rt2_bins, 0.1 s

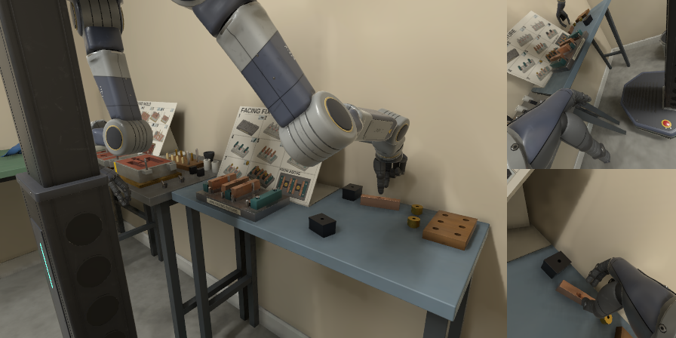R 579 -326 886, 11 3 -99, 96 26 12, 29, tips 15 25 124, 23 69 125, 6 68 126, -10 40 66, -22 39 60. L 53 321 837, 0 0 -100, -70 71 0, 96, tips 15 12 123, 21 -106 124, 4 -106 125, -13 -107 122, -28 -104 102. Base. Camera -251 -640 1203, 68 67 -30, 69 -72 -4

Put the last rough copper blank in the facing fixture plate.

0 128 128 128 128 128 128 179 128 128 128 128 128 128 128 128 128 128 128 128 128 128 128 128 128 128 128 128 128 0 128 128 128 128 128 128 128 128 128 128 128 128 128 128 128 128 128 128
